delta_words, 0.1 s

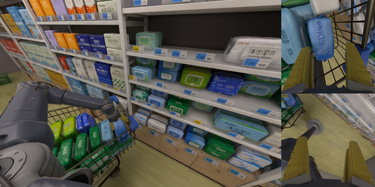R 414 -12 265, 0 100 0, 100 0 0, 110. L -173 671 477, 21 97 12, 85 -24 47, 97. Camera 1500, 0 60 80, 100 0 0

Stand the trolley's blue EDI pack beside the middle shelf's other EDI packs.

R right 0 L down 27 away 2 tipaway 0 close 1
